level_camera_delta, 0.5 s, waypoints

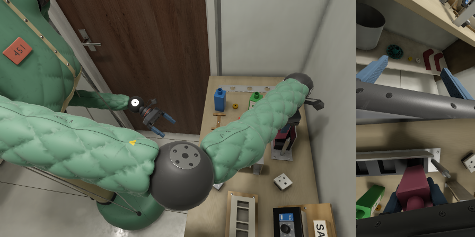R 273 754 472, 0 100 0, -2 0 -100, 45. L -214 937 627, 74 44 -50, -39 -33 -86, 110. Base. Camera 1693, -14 80 58, 99 17 0

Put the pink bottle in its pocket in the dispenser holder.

R509507498499521500490 L500500500500500500500 B500500500
